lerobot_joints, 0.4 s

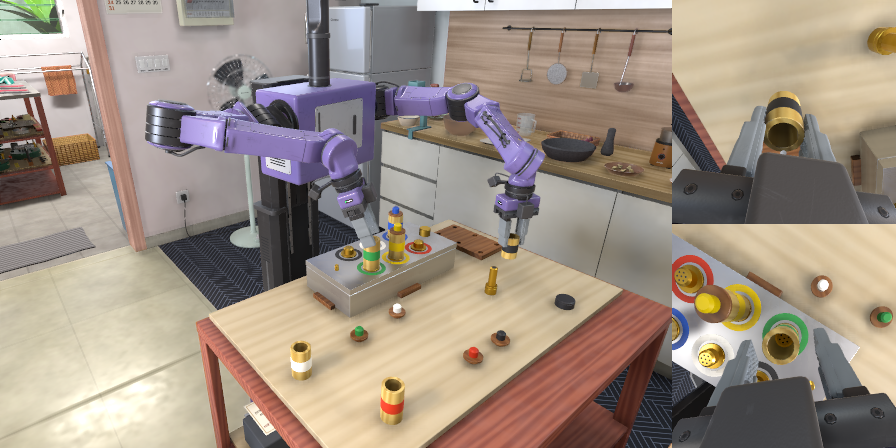R joints 147 74 32 135 -73 -68 44, 432 -234 177, 32 20 -93, 52 -85 -1, 58. L joints 98 14 64 58 -45 -88 32, 626 105 102, 1 1 -100, -56 -83 -1, 36. Torso joints 731. Base. Camera 1010 -970 634, -62 67 -42, 74 68 -1
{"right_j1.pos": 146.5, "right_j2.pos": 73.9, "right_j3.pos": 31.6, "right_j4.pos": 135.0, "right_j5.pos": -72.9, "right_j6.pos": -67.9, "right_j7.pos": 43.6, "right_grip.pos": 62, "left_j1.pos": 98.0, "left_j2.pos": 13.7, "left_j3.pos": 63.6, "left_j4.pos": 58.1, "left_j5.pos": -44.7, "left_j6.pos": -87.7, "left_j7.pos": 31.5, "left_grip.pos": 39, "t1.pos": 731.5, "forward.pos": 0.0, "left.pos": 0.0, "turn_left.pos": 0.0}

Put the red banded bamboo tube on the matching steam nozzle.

{"right_j1.pos": 148.0, "right_j2.pos": 70.5, "right_j3.pos": 32.9, "right_j4.pos": 120.2, "right_j5.pos": -64.9, "right_j6.pos": -71.9, "right_j7.pos": 44.5, "right_grip.pos": 62, "left_j1.pos": 106.8, "left_j2.pos": 12.0, "left_j3.pos": 66.8, "left_j4.pos": 74.5, "left_j5.pos": -41.4, "left_j6.pos": -91.5, "left_j7.pos": 39.4, "left_grip.pos": 28, "t1.pos": 732.0, "forward.pos": 0.1, "left.pos": 0.0, "turn_left.pos": 0.0}
